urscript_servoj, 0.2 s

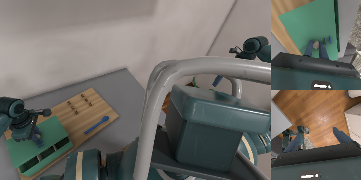R joints 13 120 0 104 122 -95 11, 330 -453 276, 0 0 -100, 0 -100 0, 110. L joints 108 99 -99 120 92 -101 -69, 302 448 115, -3 1 -100, -100 2 3, 21. Torso joints 253. Base. Camera -34 143 725, 64 -22 -74, -24 -97 9
servoj([0.2211, 2.1030, -0.0064, 1.8069, 2.1338, -1.6632, 0.2005]) # right
rq_move(0) # right
servoj([1.8830, 1.7196, -1.7308, 2.1005, 1.6063, -1.7541, -1.2070]) # left
rq_move(207) # left
set_torso([0.253])
set_base([0.000, 0.000, 0.0000])

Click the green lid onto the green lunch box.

servoj([0.2199, 2.1031, -0.0058, 1.8066, 2.1338, -1.6627, 0.2006]) # right
servoj([1.8648, 1.7564, -1.7321, 2.1642, 1.6086, -1.7546, -1.1793]) # left
rq_move(255) # left
set_base([0.000, 0.000, 0.0001])
